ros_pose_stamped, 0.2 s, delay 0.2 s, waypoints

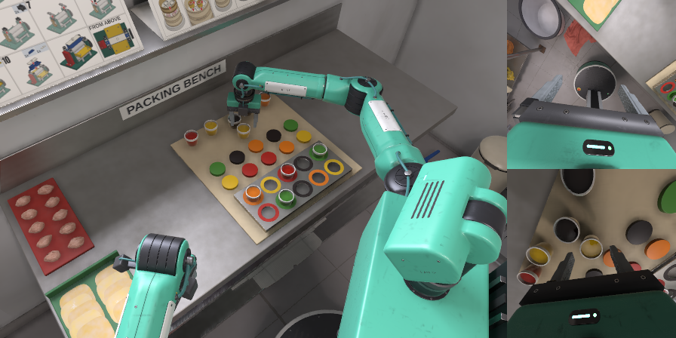R 605 -561 77, 0 0 -100, -96 -27 0, 70. L 482 134 261, 0 0 -100, 0 -100 0, 110. Base. Camera 261 348 1083, 19 -57 -80, -94 -35 3
right_pose: {position: {x: 0.6048, y: -0.5605, z: 0.0772}, orientation: {x: -0.796, y: 0.606, z: 0.000, w: 0.002}}
right_gripper: {position: 0.0700}
left_pose: {position: {x: 0.4823, y: 0.1345, z: 0.2613}, orientation: {x: -1.000, y: 0.000, z: 0.001, w: 0.001}}
left_gripper: {position: 0.1100}
base: {forward: 0.0000, left: 0.0000, turn_left: 0.000}

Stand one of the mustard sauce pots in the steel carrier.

right_pose: {position: {x: 0.6046, y: -0.5600, z: 0.0537}, orientation: {x: -0.795, y: 0.606, z: 0.002, w: 0.003}}
left_pose: {position: {x: 0.4823, y: 0.1345, z: 0.2612}, orientation: {x: -1.000, y: 0.000, z: 0.001, w: 0.000}}
base: {forward: -0.0002, left: 0.0010, turn_left: 0.001}
